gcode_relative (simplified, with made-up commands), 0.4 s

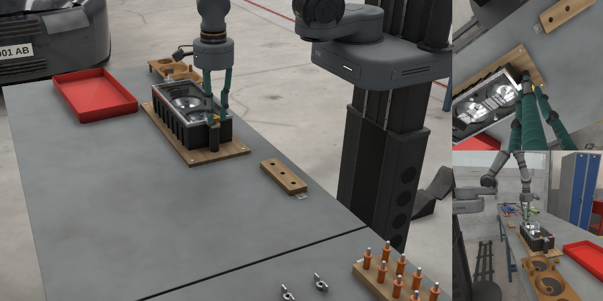R 469 -26 116, 1 0 -100, -20 98 0, 30. Base. Camera 946 1074 667, -37 -80 -48, -91 42 0

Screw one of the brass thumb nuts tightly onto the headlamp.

G91 G1 X0.5 Y0.7 Z8.4 A-0.1 B0.0 C24.9 S33.4
